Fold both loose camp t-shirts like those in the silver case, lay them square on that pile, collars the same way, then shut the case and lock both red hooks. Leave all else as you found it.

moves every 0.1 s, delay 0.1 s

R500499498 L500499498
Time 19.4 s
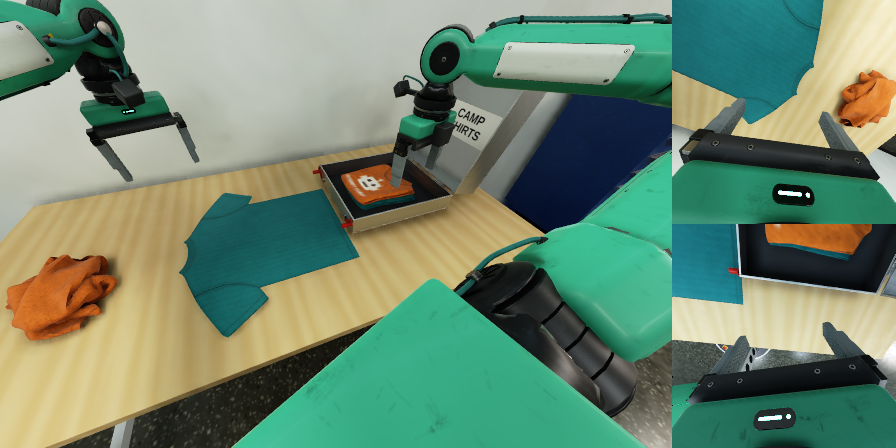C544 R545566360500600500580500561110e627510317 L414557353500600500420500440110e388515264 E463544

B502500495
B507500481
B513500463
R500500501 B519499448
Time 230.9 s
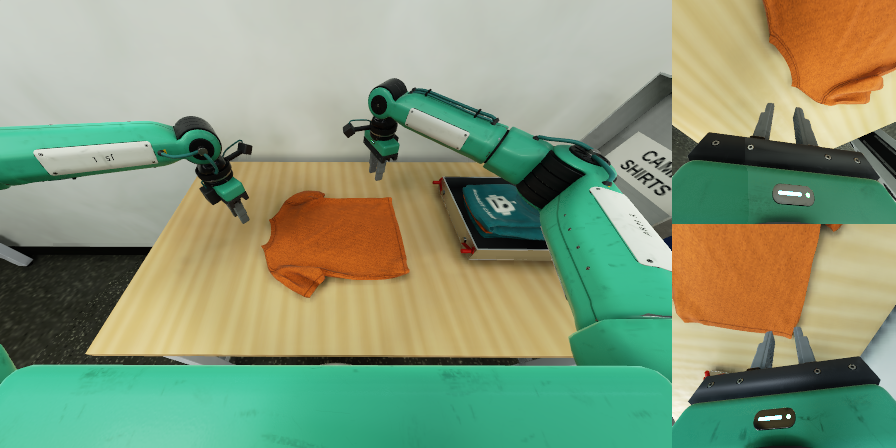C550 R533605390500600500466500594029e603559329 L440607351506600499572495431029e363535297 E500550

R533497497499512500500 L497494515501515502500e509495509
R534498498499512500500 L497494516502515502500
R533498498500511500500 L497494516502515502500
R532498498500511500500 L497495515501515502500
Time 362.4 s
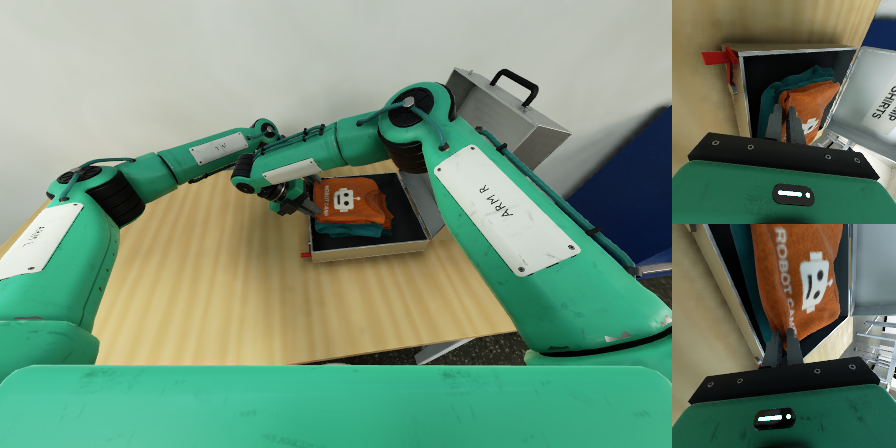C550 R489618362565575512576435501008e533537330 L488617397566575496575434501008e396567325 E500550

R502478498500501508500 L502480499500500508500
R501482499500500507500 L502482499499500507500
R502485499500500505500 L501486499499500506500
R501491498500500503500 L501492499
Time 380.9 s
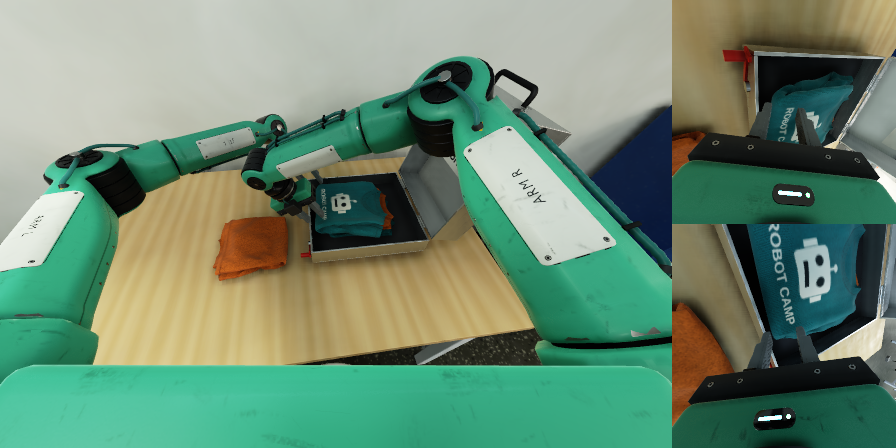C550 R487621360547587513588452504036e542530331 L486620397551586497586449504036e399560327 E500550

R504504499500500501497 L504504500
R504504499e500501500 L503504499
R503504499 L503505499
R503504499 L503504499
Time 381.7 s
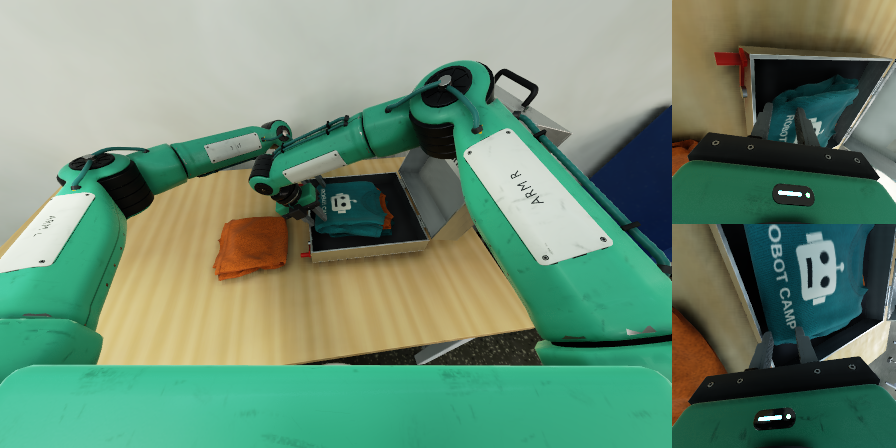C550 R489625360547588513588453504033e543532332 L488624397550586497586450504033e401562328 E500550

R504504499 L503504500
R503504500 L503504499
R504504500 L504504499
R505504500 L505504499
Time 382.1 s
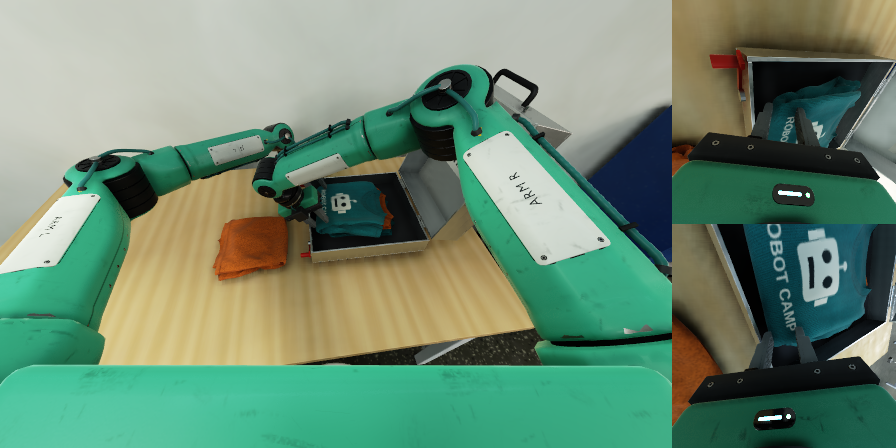C550 R490627360547588513588453504033e544533332 L489626397550586497586450504033e402564328 E500550

R505503499 L505503499
R504501499
R502500499
hold
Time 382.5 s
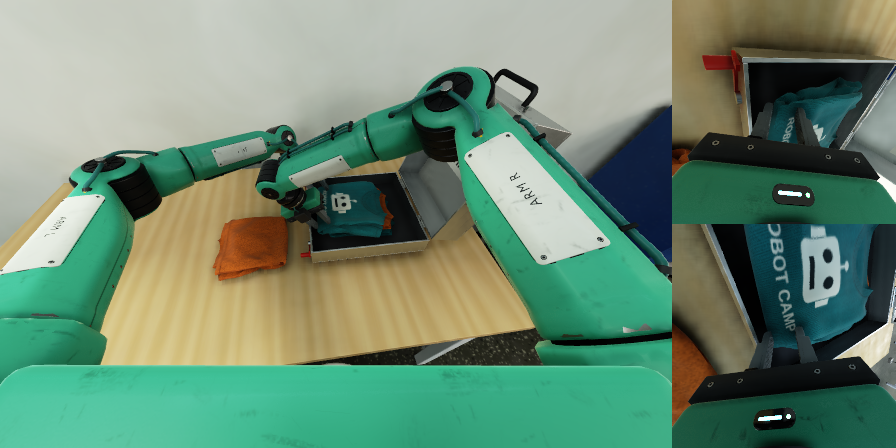C550 R492628360547588513588453504033e545533333 L491628398550586497586450504033e404564329 E500550

hold
hold
R501499499500500501494 L501500499500500500494
hold
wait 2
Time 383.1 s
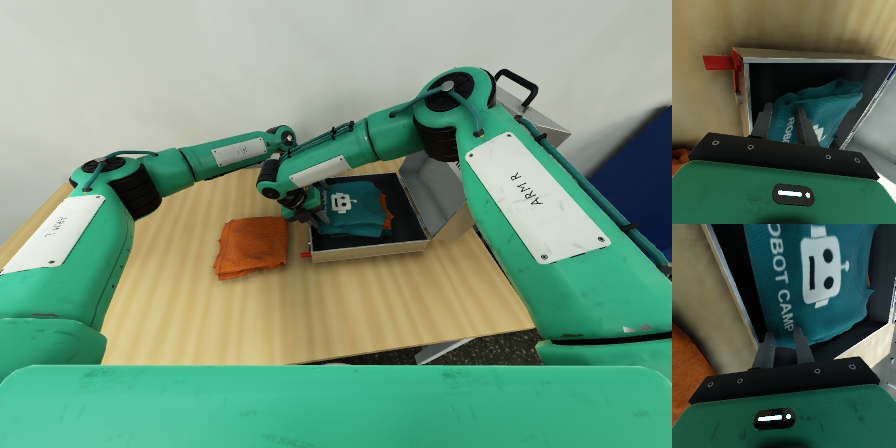C550 R492628360546588512588453504027e545533333 L491628398551586497586450504033e404565329 E500550

hold
hold
R501500499501500500495 L501500499500500501495
hold
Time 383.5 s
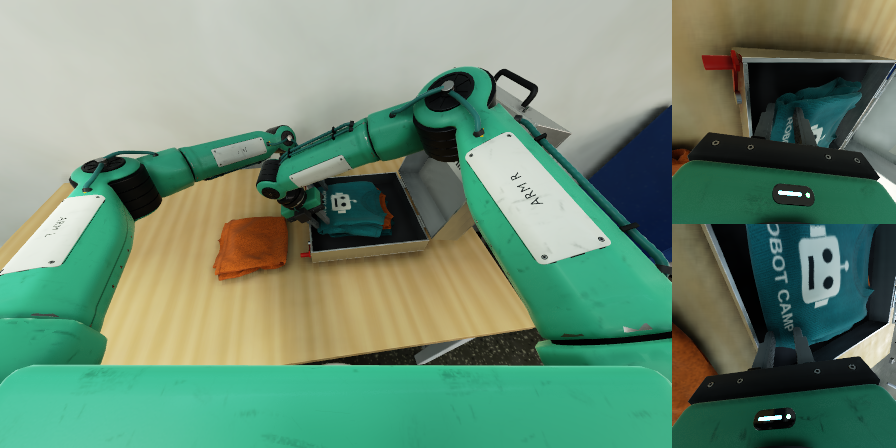C550 R492628360546588513588453504027e545534333 L491628398551586497586449504028e404565329 E500550

R501499499500500500500
R501499499500500500495 L501500499500500500493
hold
L500501498500500501500
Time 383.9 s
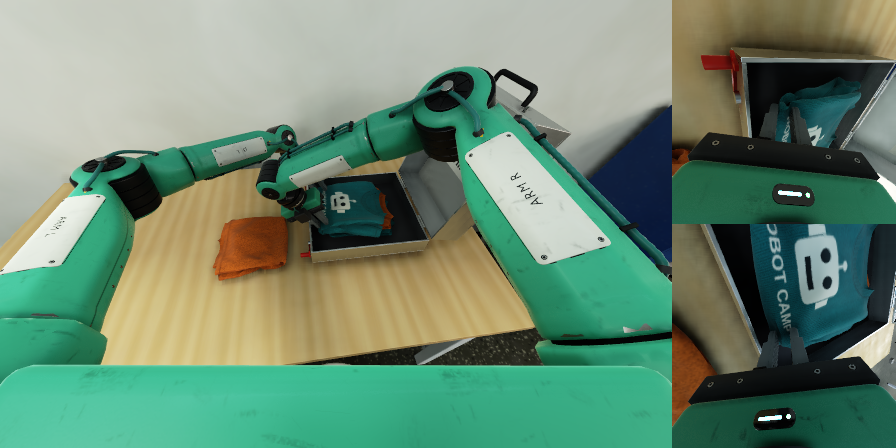C550 R492628360546588513588453504018e545533333 L491627398551586497586449504018e404564329 E500550

R501500499500500500495 L500501498500500501494
hold
R501499500500500500493 L500502499500500501493
R501499500500500500493 L500502499500500501493
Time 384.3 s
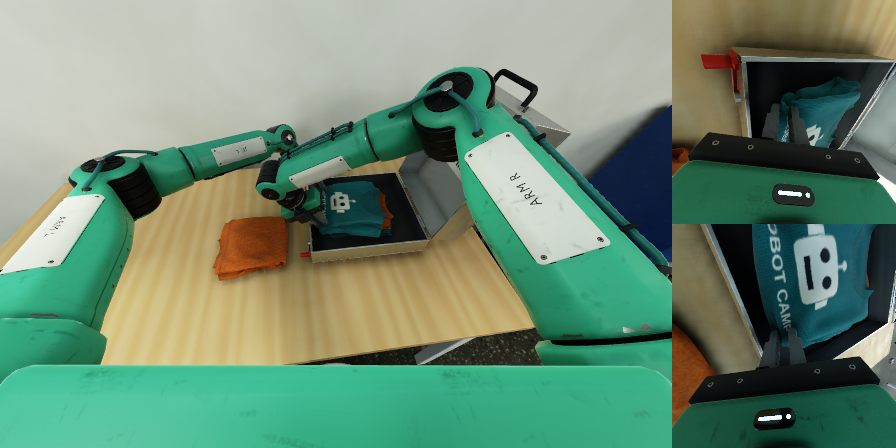C550 R492628360546588513588453504013e545533333 L491627398551586497586449504014e403564329 E500550

L500503499500500501495
L500503499500500501495
L500503499500500501495
R501500499500500501490
hold
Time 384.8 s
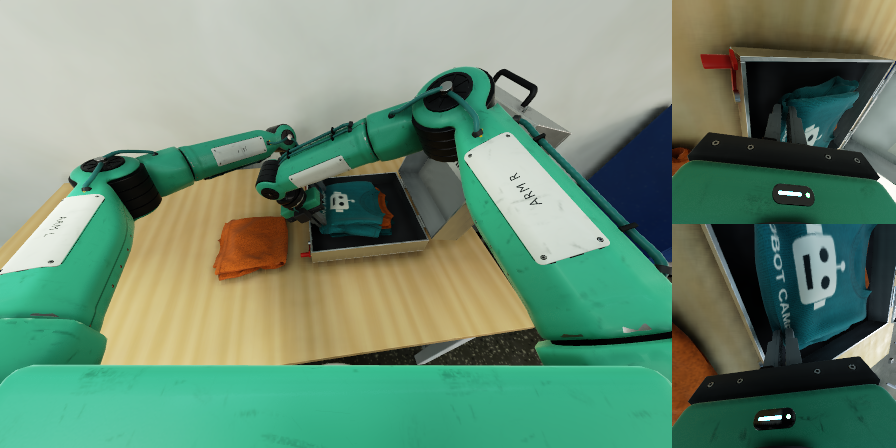C550 R491628361546588513588453504006e545534333 L491627398551586497586449504009e404564329 E500550

R501500500500500500500
hold
hold
hold
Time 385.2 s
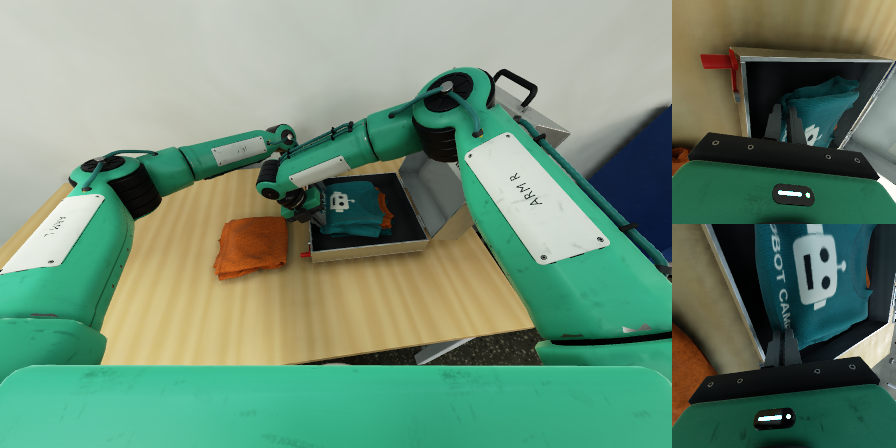C550 R491628361546588513588453504004e545534333 L491627398551586497586449504009e404564329 E500550

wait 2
R502494499 L500498499500500502500
R503487499500500501500 L501493499500500503500
R503482500500501502500 L502487499500501504500
R503479499e506487498 L503481499500501504500
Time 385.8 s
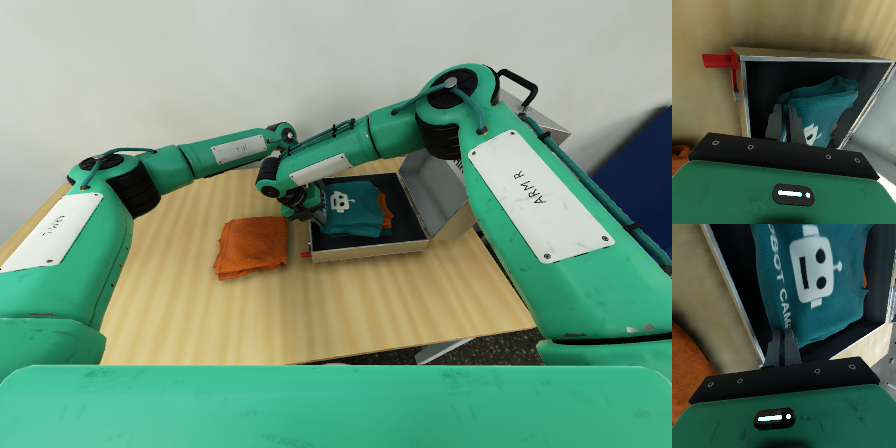C550 R492626360546588513588453504004e546532333 L491625398549587497587451504008e404563329 E500550

R503477499500501501500 L503478499500501503500
R503477499500501501500 L503479498500501503500e508485504
R503480499499501501500 L502482499500500503500
R503485499499500501500 L502486499500500502500
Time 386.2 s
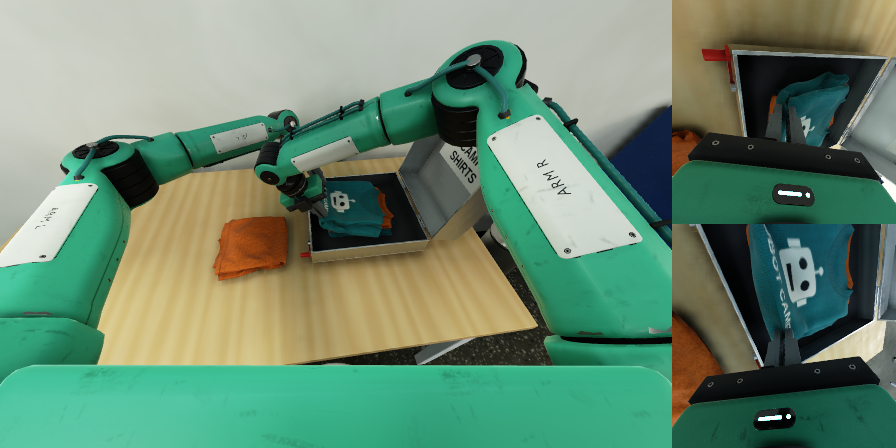C550 R493617361544589512589455503004e549526332 L492618398545589496589455503008e406557330 E500550

R502491499500500501500 L501492499
hold
hold
hold
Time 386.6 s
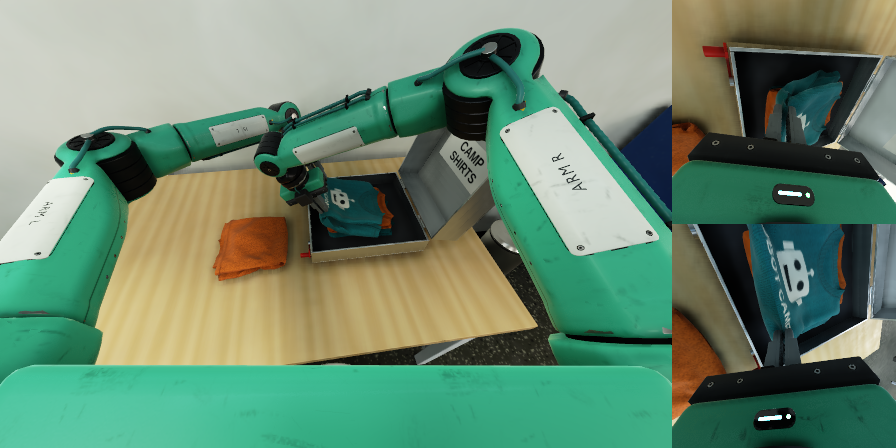C550 R493613361543589512590456503004e551524331 L492614398543590496590457503008e406554330 E500550

hold
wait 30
R504496500 L504495499500500501500
R507491500500500501500 L508490500
R511486500500500502500 L511485500500500502500
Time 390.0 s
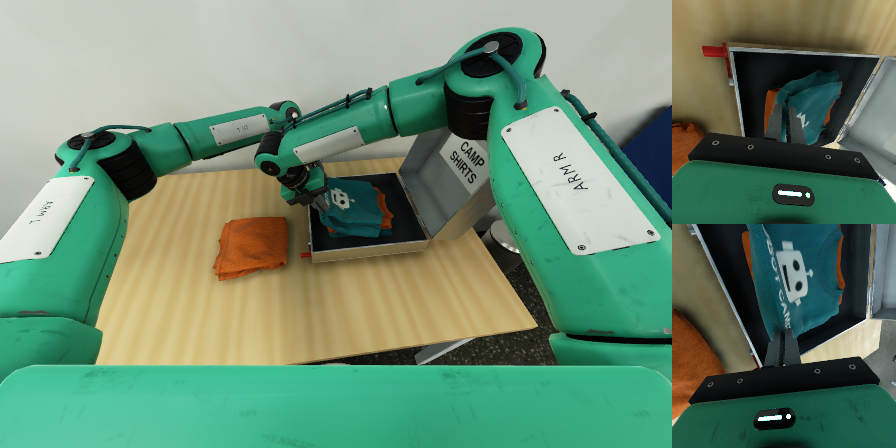C550 R494612361543589512590456503004e552524331 L493613398543590496590457503008e407554330 E500550

R514482500499500503500 L514481500500501503500
R515477500499500504500 L516476500500501503500
R515474500499501504500e522485495 L516472500500500504500
R514472500499501504500 L514470499501500504500
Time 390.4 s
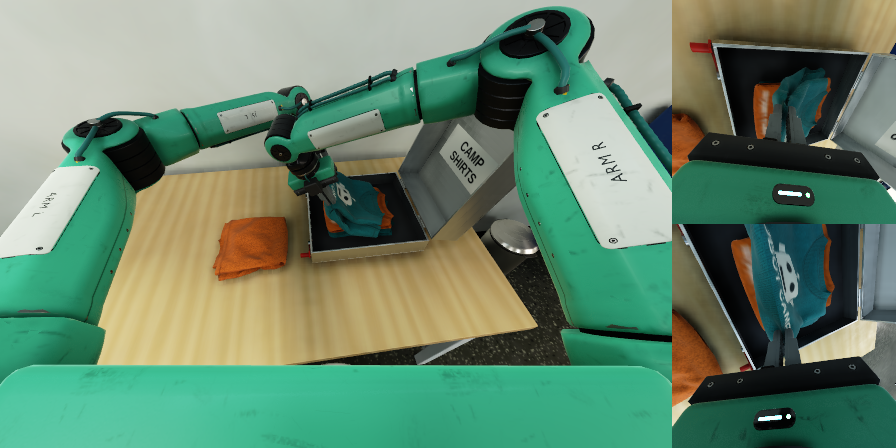C550 R499605361539592511592461503004e560519331 L498605398539592495592461503008e412549332 E500550

R511470499500500504500 L512469499501500505500
R508470499500500505500 L508469499500500505500
R506470498499500505500 L506468498500500505500
R503468498499500505500e515488494 L503467498500500505500
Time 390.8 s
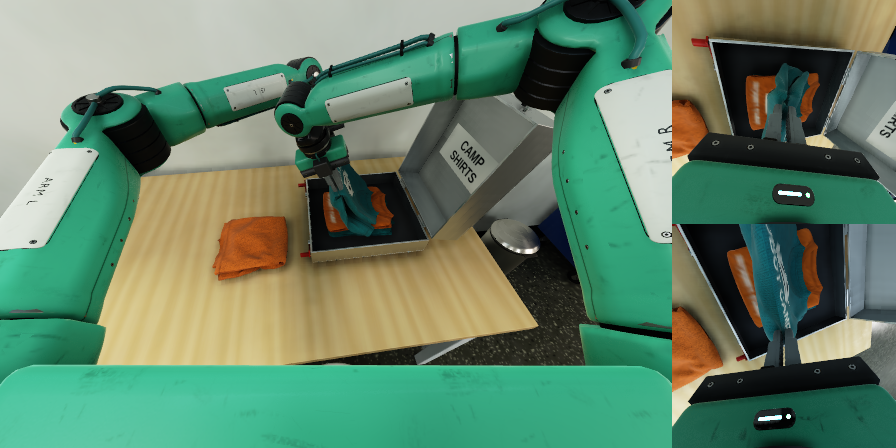C550 R503592362533594510594467503004e569512328 L502592399533594496594467503008e419541333 E500550

R499467497500500506500e512486493 L500466497500500506500
R497464495500500506500 L497464495500500506500
R495463493500500507500 L494462493500500507500
R492463493500500507500 L492463493499500507500
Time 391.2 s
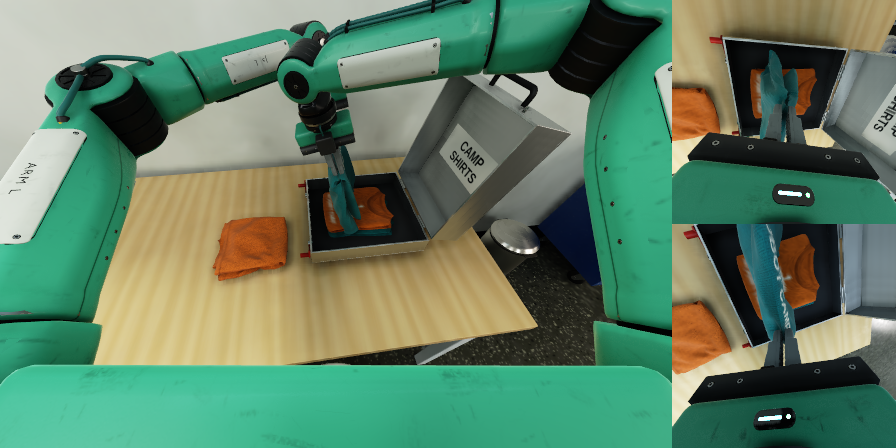C550 R503578360524597510597475504004e575506325 L502578397525597496597475503008e423532333 E500550

R491467492500500507500 L492467492499500507500
R489474492500500507500e503493495 L490475492500500507500
R488482492499501506500e501496497 L488482491500500507500
R486487491499501506500e499498499 L486487490500500506500
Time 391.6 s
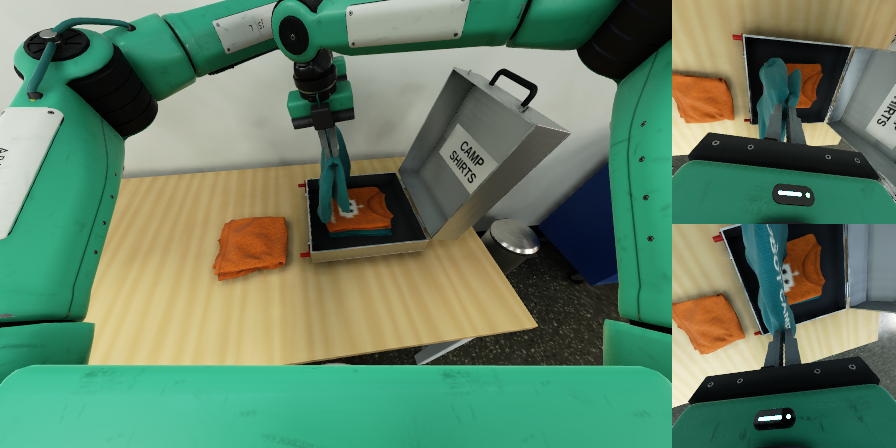C550 R498565358514599509599485504004e578501322 L498565395515599496599486503008e425523331 E500550

R484491490500500506500 L483490489500501506500
R480493487500500506500 L480492487499501506500
R476493486500500506500 L478493486499500506500
R473493485500500506500 L474494485500500506500
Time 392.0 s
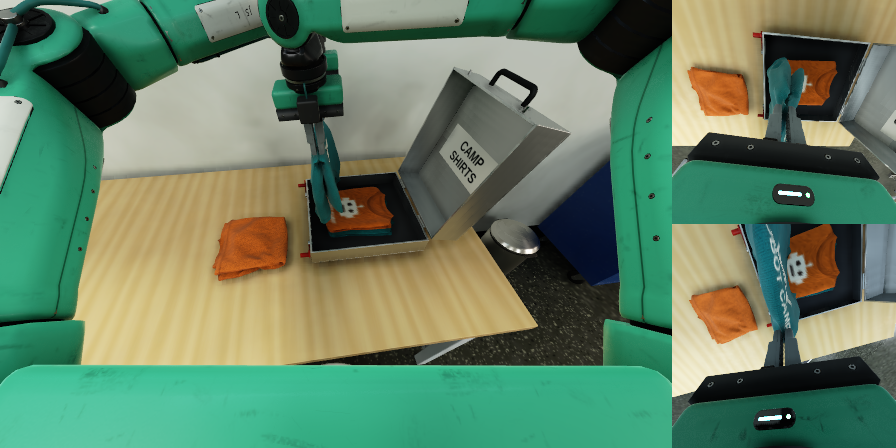C550 R491562353506599508600493503004e577500321 L490562390506600495600494503008e421519329 E500550

R470495484500501506500 L471494484500501506500
R468496483500501506500e482499501 L469494483500501505500e478492490
R468496483500500505500e481498500 L468496482499500505500
R471497484500500505500e481499500 L471497483499500505500
